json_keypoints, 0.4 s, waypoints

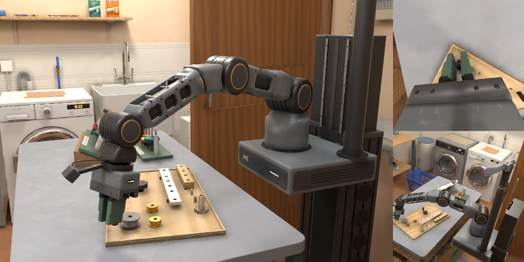R 677 262 58, 19 10 -98, 49 -87 0, 13. Base. Camera 804 1060 439, -36 -90 -24, -93 38 0
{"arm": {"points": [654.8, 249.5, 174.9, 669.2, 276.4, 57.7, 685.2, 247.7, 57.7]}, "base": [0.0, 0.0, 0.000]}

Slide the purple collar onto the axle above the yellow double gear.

{"arm": {"points": [601.5, 118.2, 207.8, 619.4, 138.8, 90.5, 628.6, 120.8, 90.5]}}
